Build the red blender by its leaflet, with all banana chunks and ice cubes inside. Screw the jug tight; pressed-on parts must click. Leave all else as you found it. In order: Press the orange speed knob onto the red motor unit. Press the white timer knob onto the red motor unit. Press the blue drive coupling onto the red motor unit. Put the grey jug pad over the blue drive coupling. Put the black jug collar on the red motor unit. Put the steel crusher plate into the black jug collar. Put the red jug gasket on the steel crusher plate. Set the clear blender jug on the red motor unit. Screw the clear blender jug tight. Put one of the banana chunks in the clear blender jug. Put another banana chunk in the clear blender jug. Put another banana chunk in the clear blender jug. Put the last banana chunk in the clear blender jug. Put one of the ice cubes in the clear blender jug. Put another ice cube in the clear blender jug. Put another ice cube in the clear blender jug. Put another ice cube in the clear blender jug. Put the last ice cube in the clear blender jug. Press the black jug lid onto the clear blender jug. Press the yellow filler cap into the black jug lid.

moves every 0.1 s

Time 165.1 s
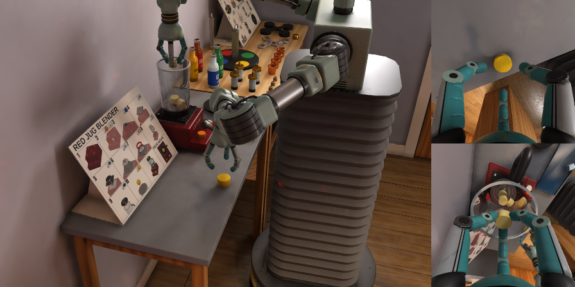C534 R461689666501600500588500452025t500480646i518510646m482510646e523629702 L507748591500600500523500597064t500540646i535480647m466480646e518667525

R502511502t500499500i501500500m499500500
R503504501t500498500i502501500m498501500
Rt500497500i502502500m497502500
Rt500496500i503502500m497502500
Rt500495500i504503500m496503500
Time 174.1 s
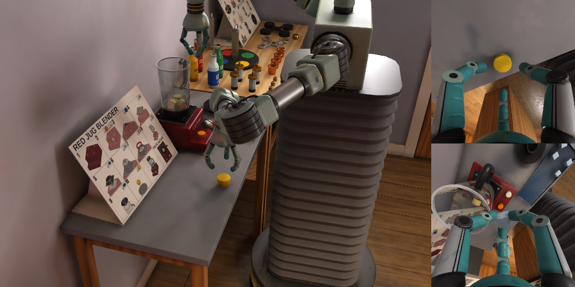C534 R480682673501600499597499475024t500479647i518508645m483508646e531620723 L507748591500600500523500597064t500540646i535480647m466480646e518667525

R446498482
R455517485
R471530491
R485533497t500512495i493494497
R496525501t500505498i497497499m503496499
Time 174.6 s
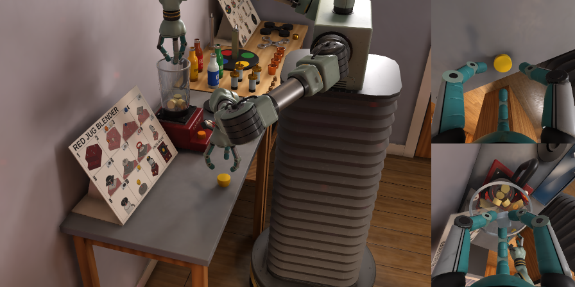C534 R462687666501600499597499475024t500479647i518508646m483508646e524627703 L507748591500600500523500597064t500540646i535480647m466480646e518667525

R501516502t500499500i501500500m499500500
Rt500498500i501500500m499501500
Rt500497500i503501500m498501500
Rt500497500i503502500m497502500
Rt500496500i505503500m495503500
